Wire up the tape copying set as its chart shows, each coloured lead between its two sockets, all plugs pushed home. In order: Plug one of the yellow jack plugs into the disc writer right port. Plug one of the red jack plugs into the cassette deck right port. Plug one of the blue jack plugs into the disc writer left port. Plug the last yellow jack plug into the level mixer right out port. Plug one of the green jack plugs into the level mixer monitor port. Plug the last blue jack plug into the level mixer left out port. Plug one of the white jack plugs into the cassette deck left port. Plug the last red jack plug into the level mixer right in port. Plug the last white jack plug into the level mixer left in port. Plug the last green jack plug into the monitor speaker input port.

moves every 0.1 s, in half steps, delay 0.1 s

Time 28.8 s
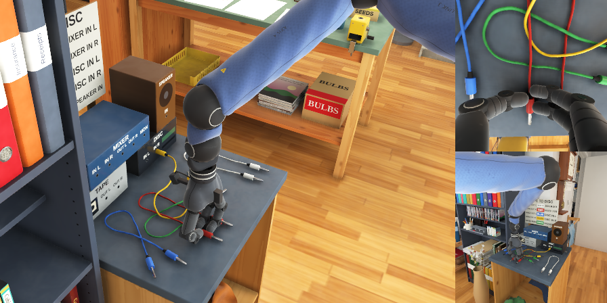C536 R495719457502600499552500586003t500484658i515507660m485513660e574575504

hold
Rt500515491i500487492m500486493
Rt500513492i500488493m500488494
Rt500511494i500490495m500490495
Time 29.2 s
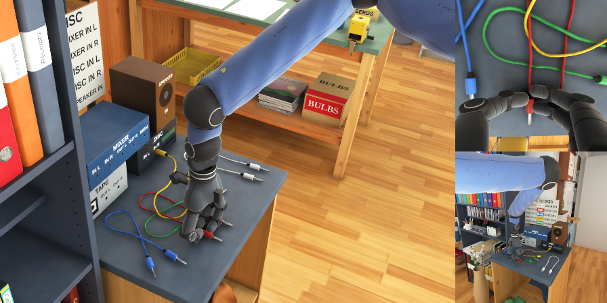C536 R495719457502600499552500586003t500484658i515507660m485513660e574575504

Rt500509496i500492496m500492496
R501490498t500507497i500494497m500493497
R499472497501504503500t500504498i500495498m500495498
R496460500500514504500t500504498i500496498m500496499
R490468505501530509500e521494512
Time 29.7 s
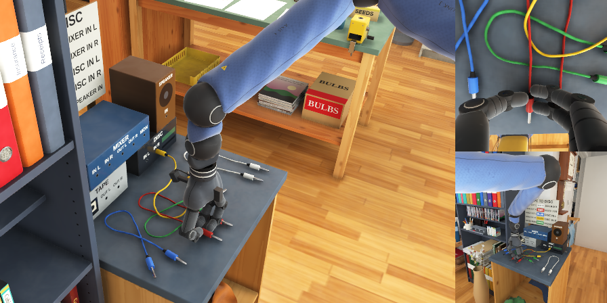C536 R495715457500600499554501584004t500484659i515507661m485513660e576573505

R484480509503544514500m500496498e521502512
R481486510503550514500
R480486507501552513500
R479488509501554513500
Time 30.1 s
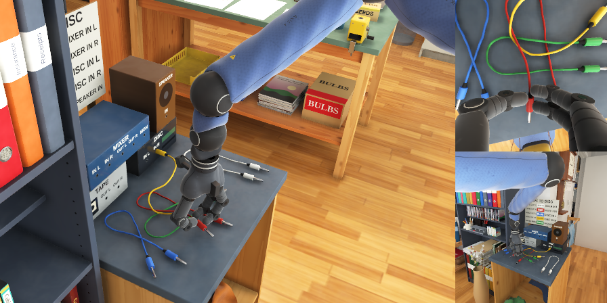C536 R491711459491600501579506561004t500483659i515507661m485513661e581574507

R479488509499554513500
R479490509497554512500
R479490509496554511500e505514504
R479490511496556509500
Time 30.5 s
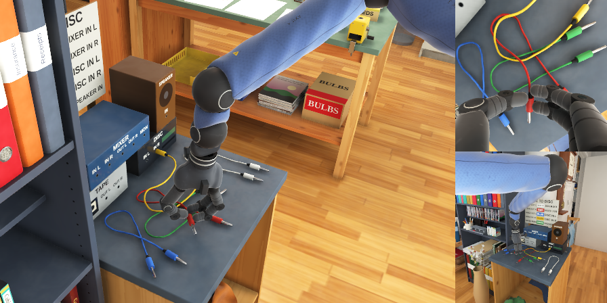C536 R486709462484599505596515523004t500483659i515507661m485513661e583577509

R477490510494554509500
R477494510493556508500
R477496510493556506500
R477494510491554505500
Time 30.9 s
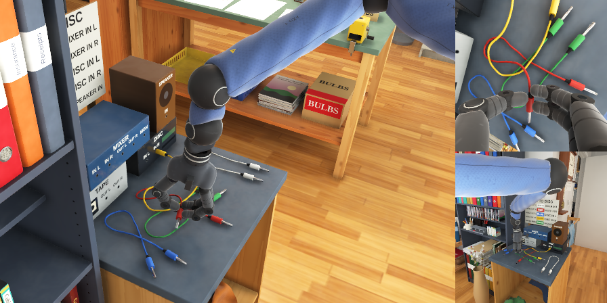C536 R481708464481598507597520485004t500483659i515507661m485513661e583580509

R477494510490554505500e493520497
R477496510489556506500e494516498
R477496510491556507500
R476496512493554508500
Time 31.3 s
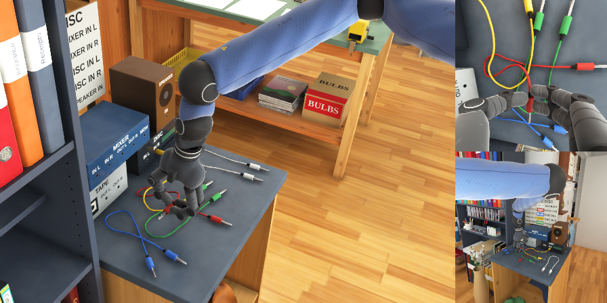C536 R475708468480598507577520440004t500483659i515508661m485513661e581584508

R477498510491554505500
R477500510492556503500
R477500510490556503500
R477502510489556500500e477518487
